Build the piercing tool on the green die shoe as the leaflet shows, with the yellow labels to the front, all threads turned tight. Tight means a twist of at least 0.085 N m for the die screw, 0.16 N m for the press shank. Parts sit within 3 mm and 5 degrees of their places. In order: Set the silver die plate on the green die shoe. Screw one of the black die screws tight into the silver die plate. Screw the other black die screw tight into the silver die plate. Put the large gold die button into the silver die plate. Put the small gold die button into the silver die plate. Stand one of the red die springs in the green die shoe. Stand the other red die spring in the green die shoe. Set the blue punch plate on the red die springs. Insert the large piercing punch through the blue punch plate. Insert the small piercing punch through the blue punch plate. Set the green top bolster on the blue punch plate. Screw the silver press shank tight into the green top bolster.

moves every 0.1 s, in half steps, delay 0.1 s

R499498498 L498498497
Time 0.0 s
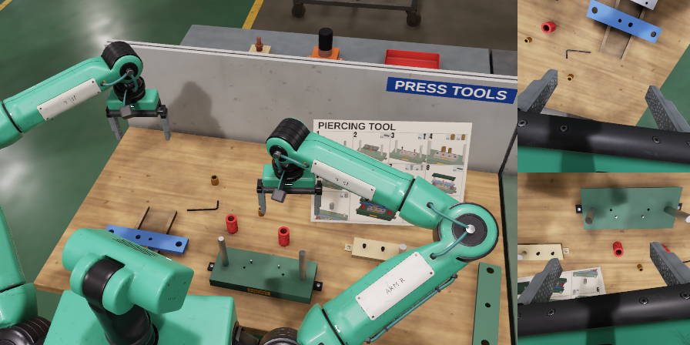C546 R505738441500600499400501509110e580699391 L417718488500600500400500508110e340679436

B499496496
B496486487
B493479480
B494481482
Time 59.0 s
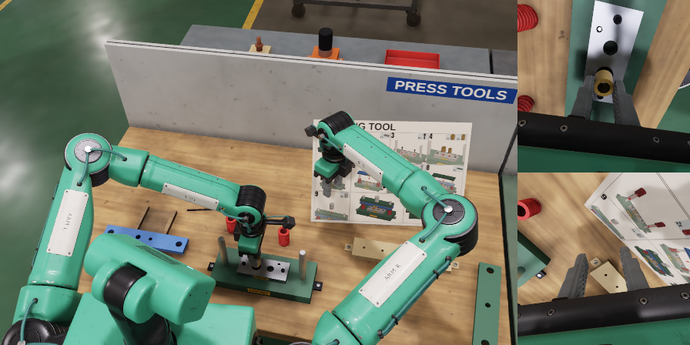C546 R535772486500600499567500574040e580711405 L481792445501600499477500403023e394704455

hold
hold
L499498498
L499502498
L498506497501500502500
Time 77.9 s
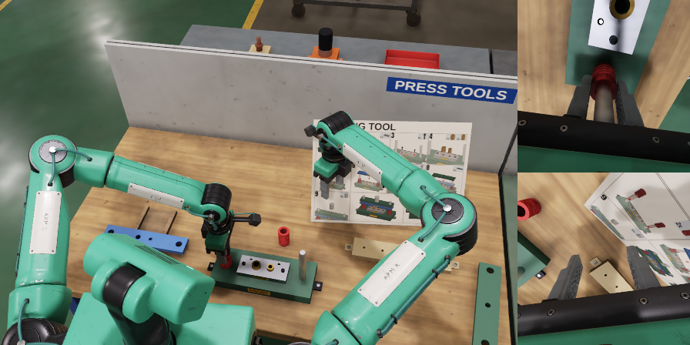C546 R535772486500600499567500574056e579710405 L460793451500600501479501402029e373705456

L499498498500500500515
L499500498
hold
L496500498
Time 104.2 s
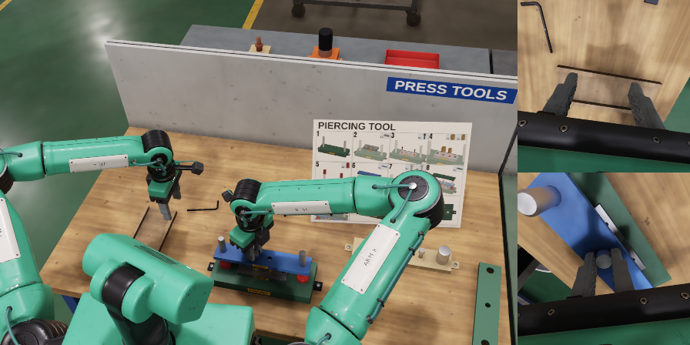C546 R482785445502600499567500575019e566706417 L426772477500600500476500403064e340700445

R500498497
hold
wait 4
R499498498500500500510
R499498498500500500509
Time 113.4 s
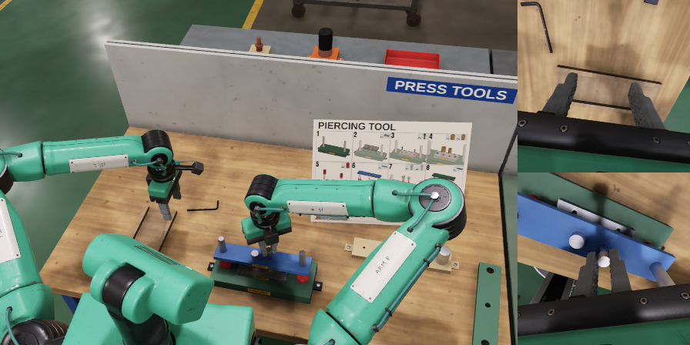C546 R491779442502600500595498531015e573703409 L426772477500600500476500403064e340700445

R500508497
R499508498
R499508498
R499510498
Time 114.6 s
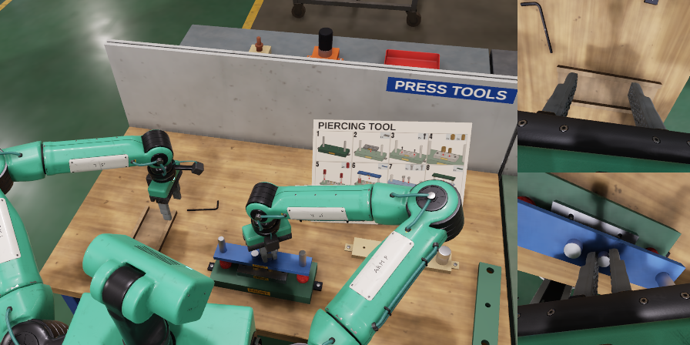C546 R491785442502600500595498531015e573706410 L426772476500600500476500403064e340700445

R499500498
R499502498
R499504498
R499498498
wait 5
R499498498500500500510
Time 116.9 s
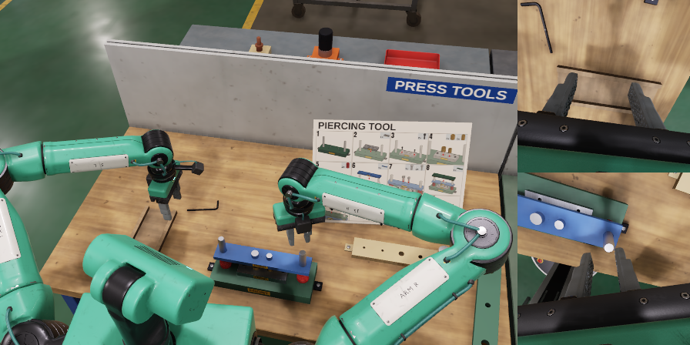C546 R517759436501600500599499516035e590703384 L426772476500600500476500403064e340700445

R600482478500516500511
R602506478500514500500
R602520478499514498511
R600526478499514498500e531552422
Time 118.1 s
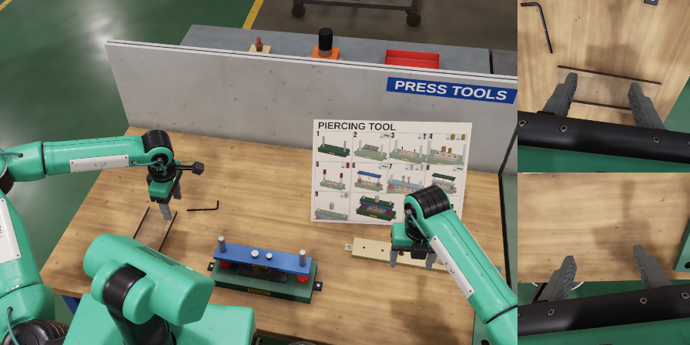C546 R581775422498600500599502485071e604736335 L426772476500600500476500403064e340700445

R595532479499514498500
R597532477499512498500
R597530477500512497500e493524472
R597530477500514497500e494524477
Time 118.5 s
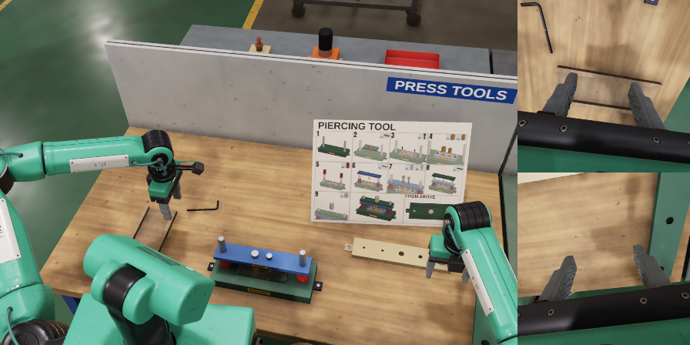C546 R600781418498600499597501477071e603742326 L426772477500600500476500403064e340700445

R597530477502514499500
R592530478502512499500
R584532480500512497500
R554532488
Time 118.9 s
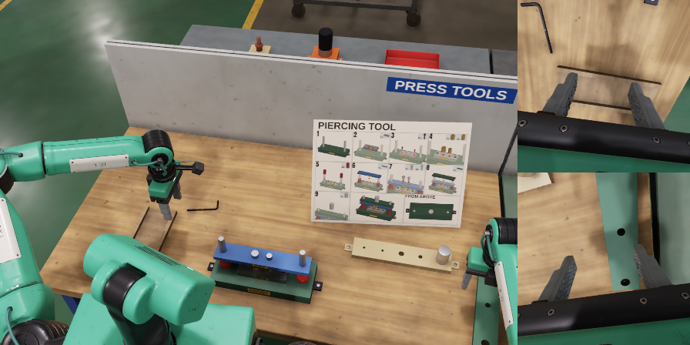C546 R622790413498600500594501467071e602745323 L426772476500600500476500403064e340700445

R525534493
R506520498
hold
R497498500500502500500
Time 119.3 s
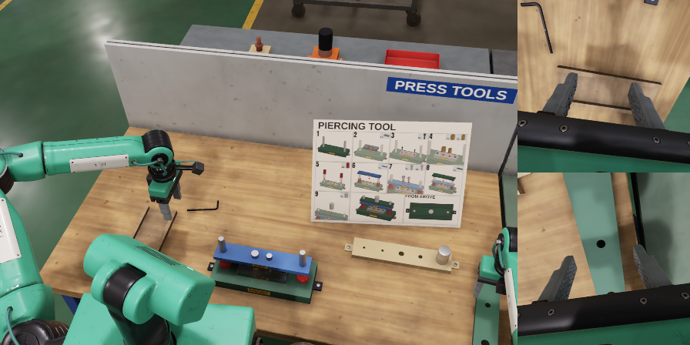C546 R623794412499600500594501467071e602745322 L426772476500600500476500403064e340700445

hold
hold
R496512501
R494528502499498498500
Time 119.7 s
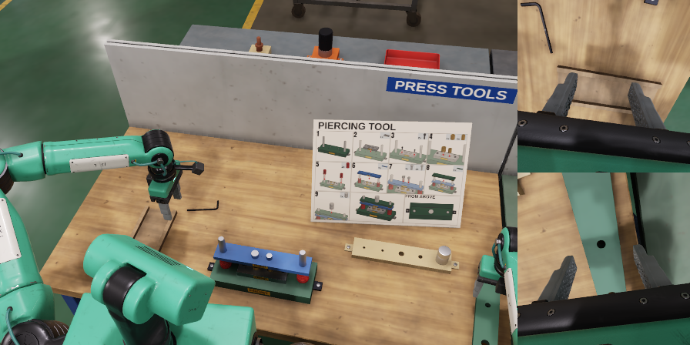C546 R623795413499600500594501466071e602745322 L426772476500600500476500403064e340700445

R494534499e501502504
R496534501
R497530500502500499500
R496526498
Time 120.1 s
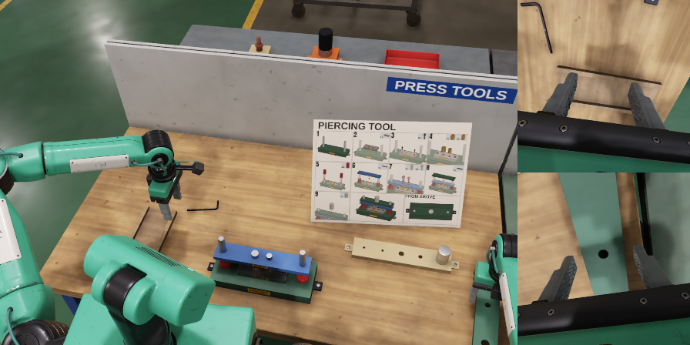C546 R623803413499600499594500467071e602745323 L426772477500600500476500403064e340700445

R498522497
R499518498
R497510500
hold
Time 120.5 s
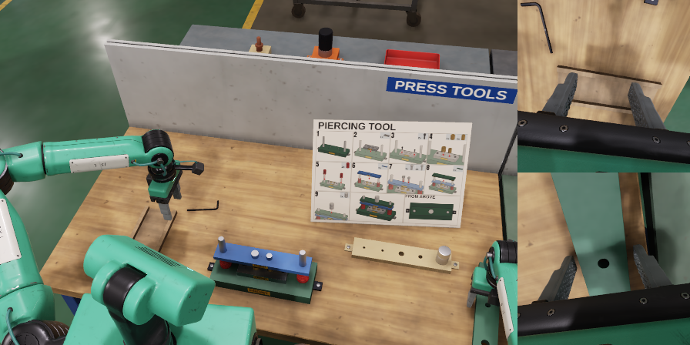C546 R623807413500600499594500467071e602745323 L426772477500600500476500403064e340700445

hold
R498498497500500500460
R499498498500500500460
R499498498500500500460
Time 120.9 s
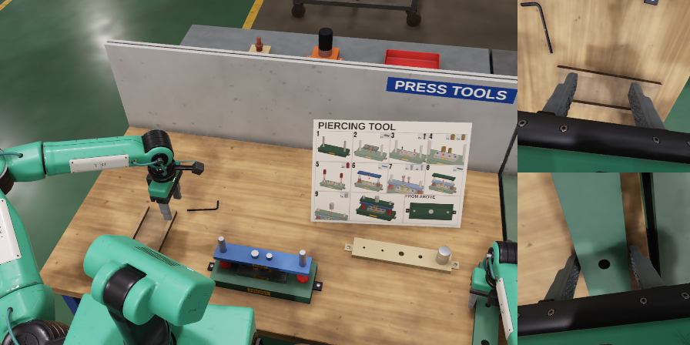C546 R623808413500600499594500467054e602745323 L426772476500600500476500403064e340700445

R499496498500500500490
R499496498500500500490
R499496498500500500490
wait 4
R488476501500502500500
R474454505500508500500
R444436513500518497500
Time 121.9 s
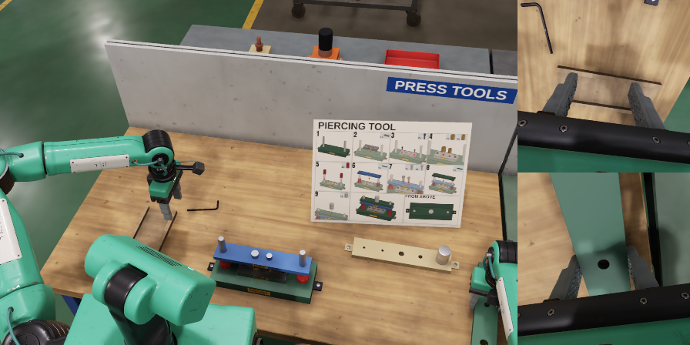C546 R621805413499600499593501464054e602745323 L427772477500600500476500403064e340701445

R415420518502526499500
R401422519502530499500e503496520
R399430521502530499500
R398438522503530500500
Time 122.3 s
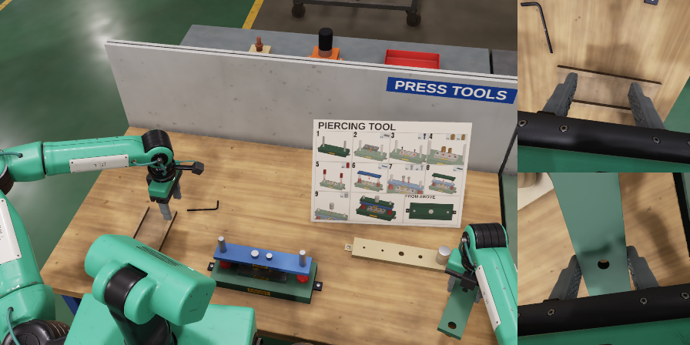C546 R602792418500600499583499444054e603744325 L426772477500600500476500403064e340700445

R398442522501530502500
R395444522501530502500
R393448523502528499500
R392450521502528499500
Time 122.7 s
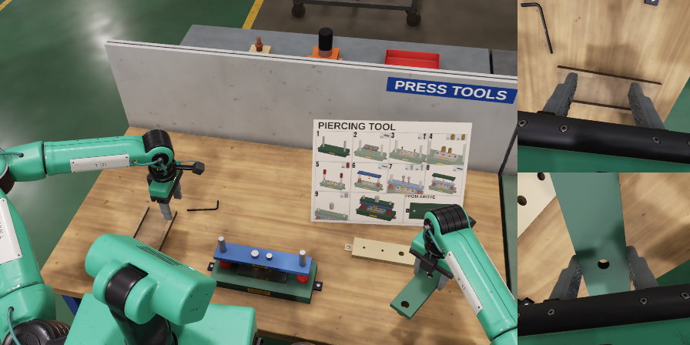C546 R578782423500600499565499424054e604738334 L427772477500600500476500403064e340700445

R394450520503528500500
R392450521503530500500e499446567
R390450522500530500500
R390448522500530500500
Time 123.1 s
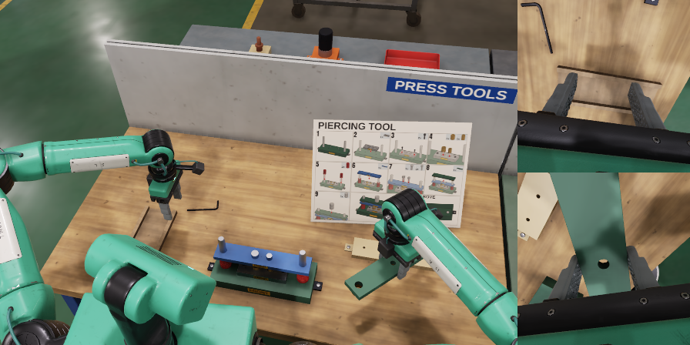C546 R556774428500600499545499411054e604727348 L427772477500600500476500403064e340700445

R391450520500530500500
R394450520503528500500e476434585
R394450520503528500500e467426587
R391452520502530499500e460430592
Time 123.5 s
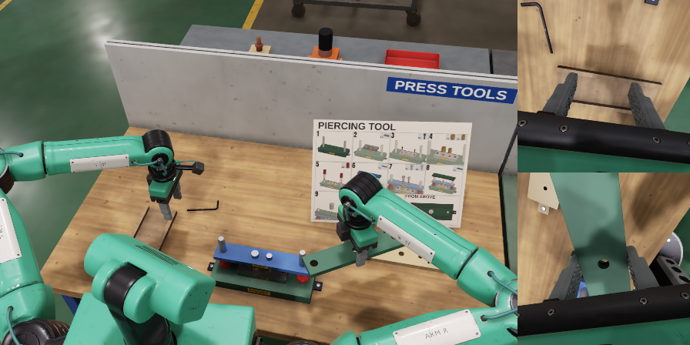C546 R536767432501600500526499404054e600714366 L427772477500600500476500403064e340700445

R391454520500530500500e452432594
R388460522500530500500e443432593
R389470521501530502500e435438589
R386482521503530500500e428444590
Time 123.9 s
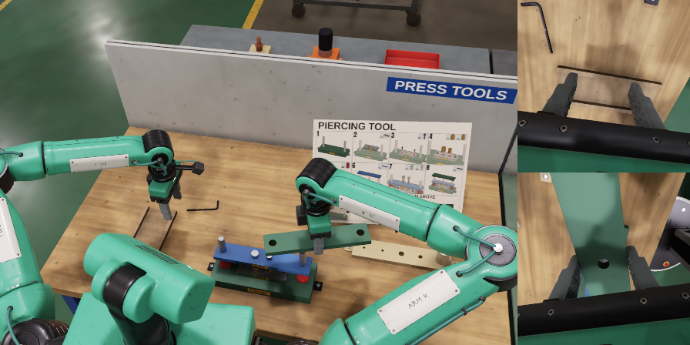C546 R511761438501600499499499400054e588700385 L426772477500600500476500403064e340700445

R388492519503530500500e422452589
R391502520500530500500e418460587
R398508519498528501500e419470579
R429512513501518502500e440480553
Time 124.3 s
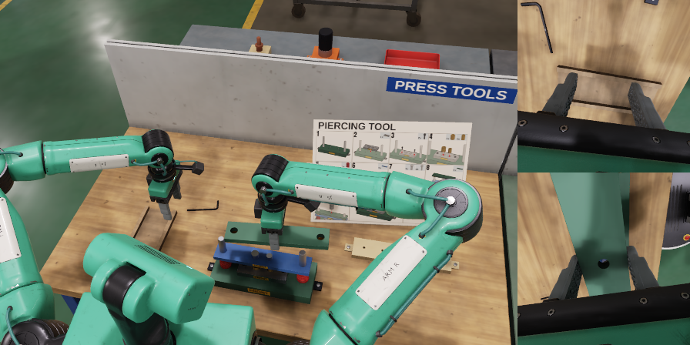C546 R492764442502600498480499402054e572692403 L426772477500600500476500403064e340700445

R458514505503510500500e455474527
R484506500e475478510
Re488490501
hold
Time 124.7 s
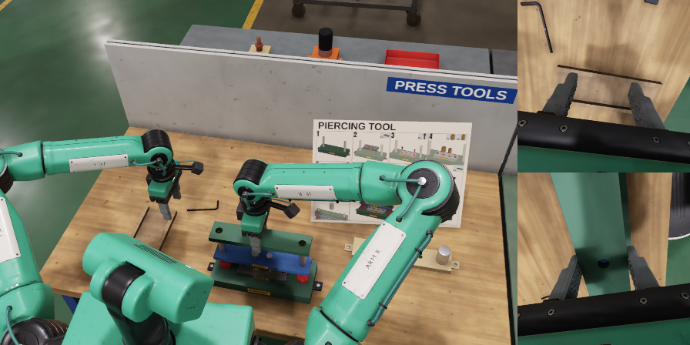C546 R486768443502600499475500403054e566688407 L426772477500600500476500403064e340700445

hold
R499496498e496496501
R499506498501500502500e493492501
R500508497e491492502
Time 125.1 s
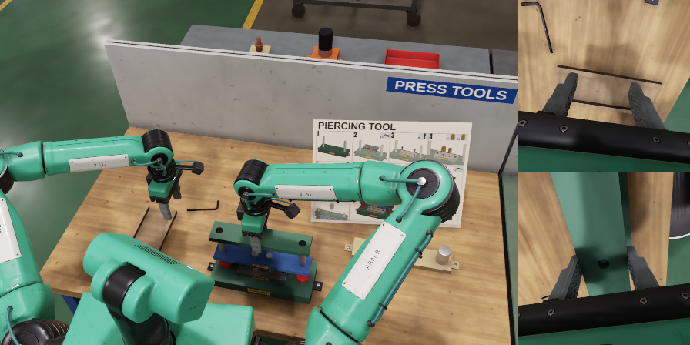C546 R486770444501600500475500403054e566687406 L426772477500600500476500403064e340700445

R500506497e490494503
R500508497e488494504
R499514498500500500500e487494506
R499518498e485492507
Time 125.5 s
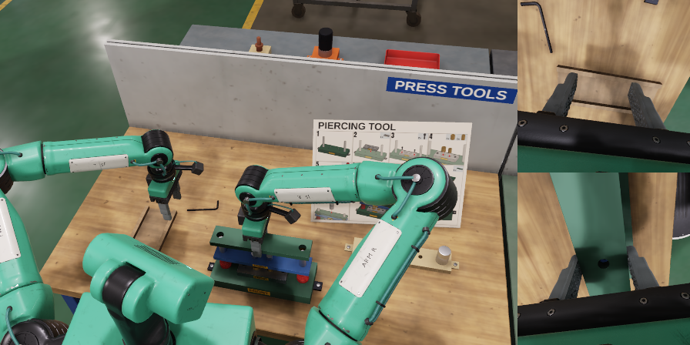C546 R486774443501600499475500403054e564686407 L426772477500600500476500403064e340700445

R499518498e482490506
R499518498e482488506
R500516497e482490506
R500514497e482492506
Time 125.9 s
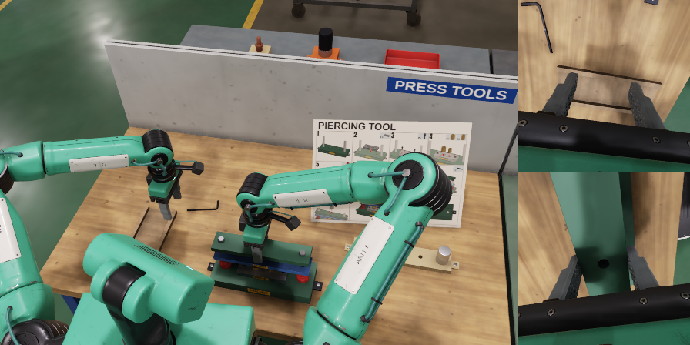C546 R486781443501600499475500403054e560684409 L426772477500600500476500403064e340700445

R500508497e484494505
R500504497e488494504
R499500498e491496505
Re491500505
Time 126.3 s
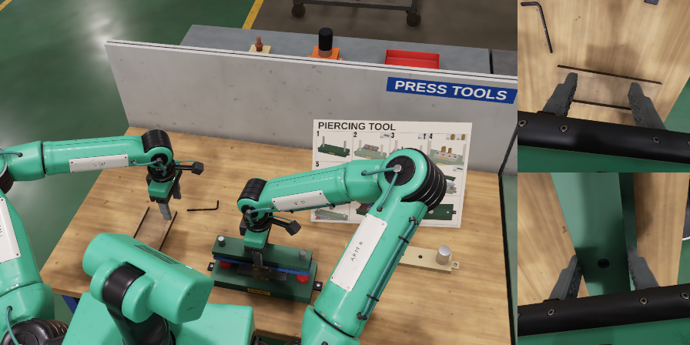C546 R486783444501600500475500403054e558682409 L426772476500600500476500403064e340700445

hold
hold
R500498497
R500506497500500500514
hold
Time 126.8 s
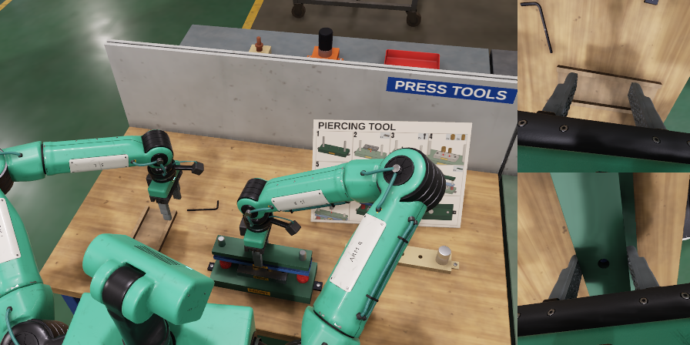C546 R486783444501600500475500403055e558682409 L426772477500600500476500403064e340700445

R500502497
R500494497
R499490496
R500476497
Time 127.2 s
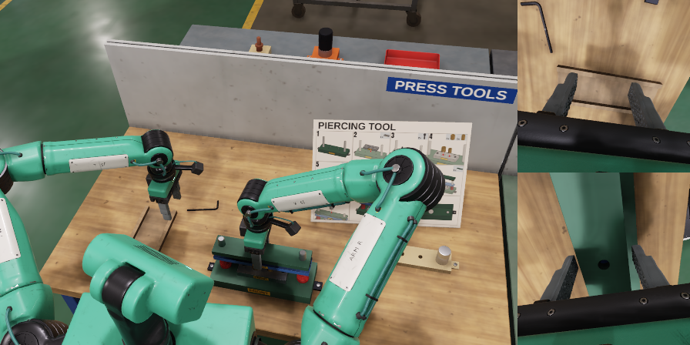C546 R486783444501600500475500403068e558682409 L426772477500600500476500403064e340700445

R504460499
R527454499500498500500
R557454501500494500500
R581456503500492500500
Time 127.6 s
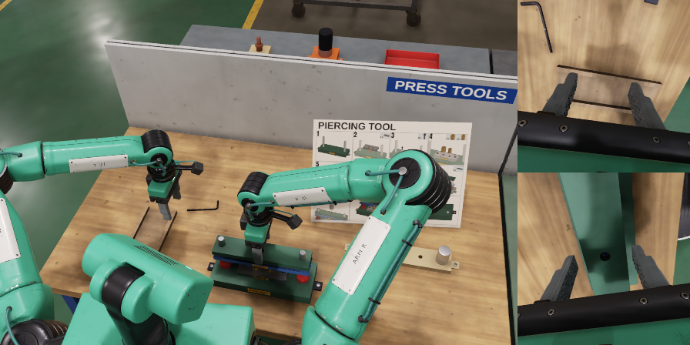C546 R490775444501600500476500403068e565681402 L426772477500600500476500403064e340700445

R595460504500492500497e568512434
R602470504502492499497
R602480504500492497500e571546442
R603494505499492498500e577576449
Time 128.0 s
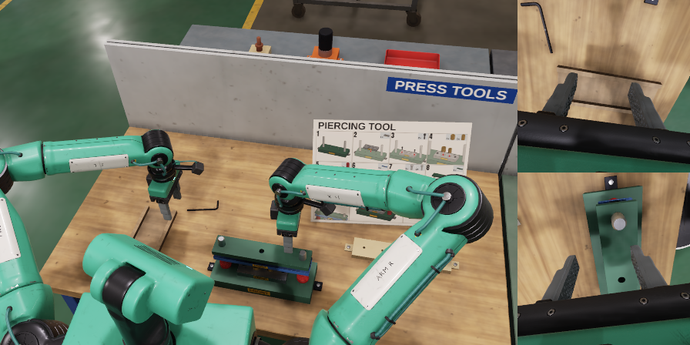C546 R510768444500600500482500402065e580686387 L426772476500600500476500403064e340700445

R606506506500492500495e573588450
R605514504502492499500e564592452
R605516504500492497497e551578452
R605516504499492498500e539560452
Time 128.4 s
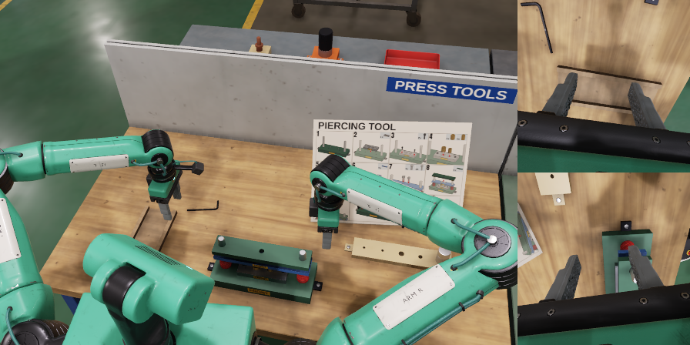C546 R536770446500600500489500401057e595705375 L426772477500600500476500403064e340700445

R602516504499490498497e533558454
R602516504502492499500
R603516505502492499497
R601514505502492499500
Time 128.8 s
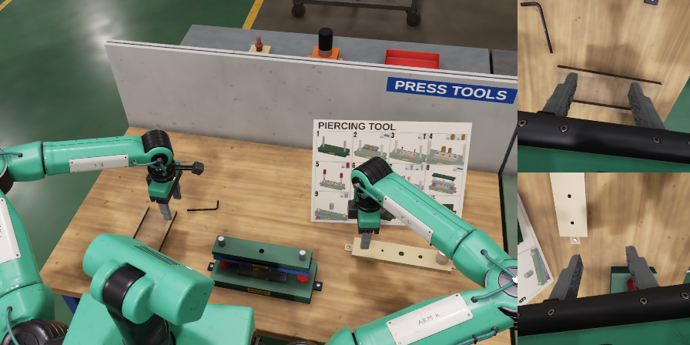C546 R558774446499600500496500400051e601716364 L426772476500600500476500403064e340700445

R603516505500492497500
R603516505499492498500
R602516504499492498497
R602518504502490499500e503508485
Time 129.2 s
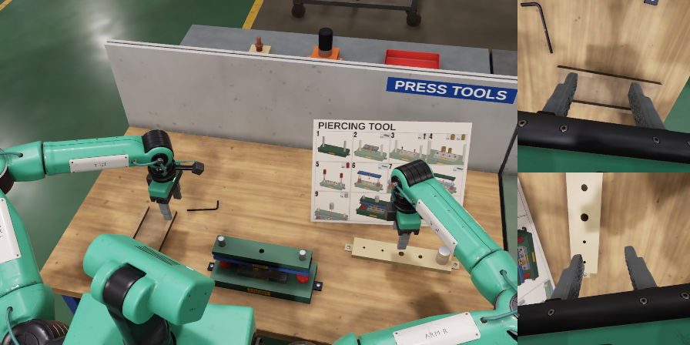C546 R578778447499600499501499400048e603722358 L426772476500600500476500403064e340700445

R599520503502490499500e503512490
R595520504500492497500e503520500
R586526503500494497500e502518506
R555530502502496499500e501510507
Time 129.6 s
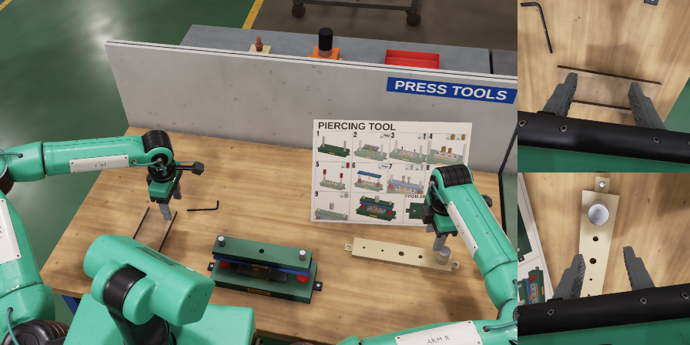C546 R601784448499600499509499400048e603726356 L426772477500600500476500403064e340700445

R523530500e499504506
R503516500
R497502500
hold
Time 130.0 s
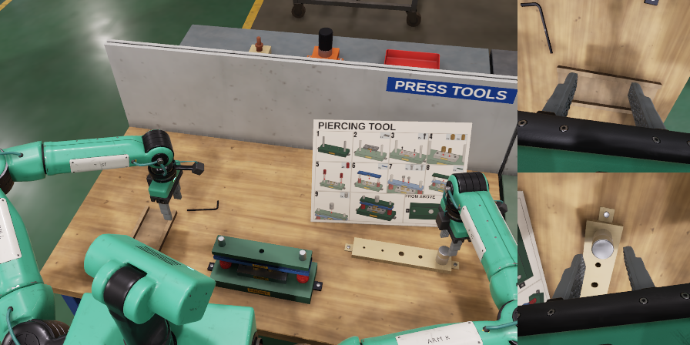C546 R605788448499600499509499400048e603727356 L426772476500600500476500403064e340700445

hold
R496514498
R494530499
R494534499
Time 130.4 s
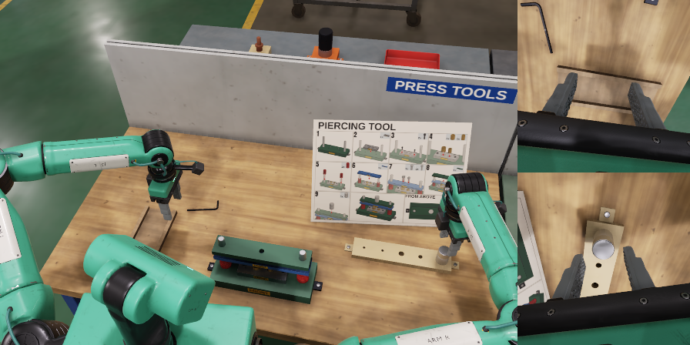C546 R604792448499600499509500400048e604727356 L426772476500600500476500403064e340700445

R496528498
R498524497
R498520497
R499510498
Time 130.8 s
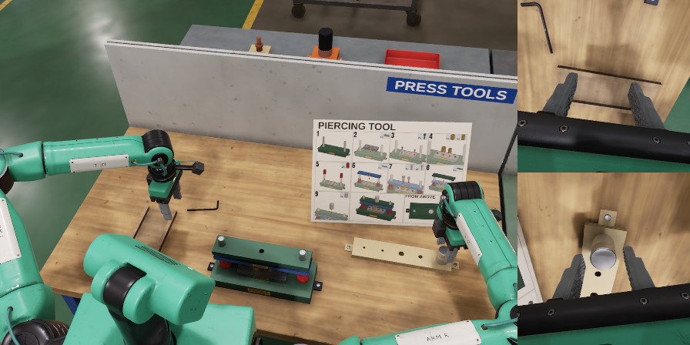C546 R604797448499600499509499400048e604728357 L426772477500600500476500403064e340700445

R499502498
hold
R496498498500498500460
R496496498500498500460
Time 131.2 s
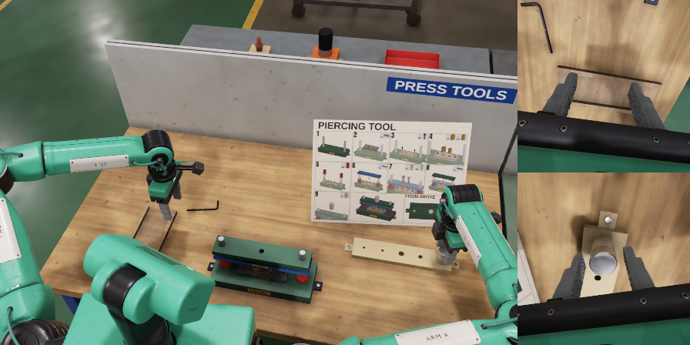C546 R604799449499600499510500400048e604728357 L426772476500600500476500403064e340700445

R499496498500500500460
R499498498500500500468
hold
hold
